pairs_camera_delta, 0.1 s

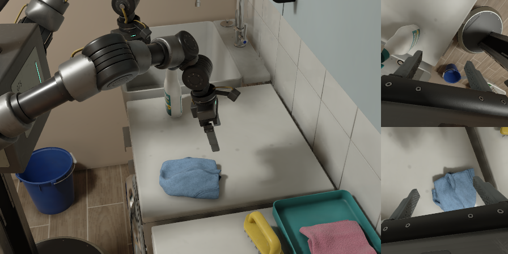R 72 21 1342, 26 78 57, -7 60 -80, 108. L -178 -201 1492, 5 80 59, -88 31 -36, 85. Base. Camera 995, -3 -80 -61

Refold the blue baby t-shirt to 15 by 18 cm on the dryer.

R: position x=+18 y=+15 z=+0 rotation rx=-0.2 ry=-4.8 rz=-3.6 | L: position x=+25 y=+27 z=-15 rotation rx=-1.2 ry=+3.2 rz=+0.8 grip=-4 | base forward=+0 left=+0 turn_left=+0.0
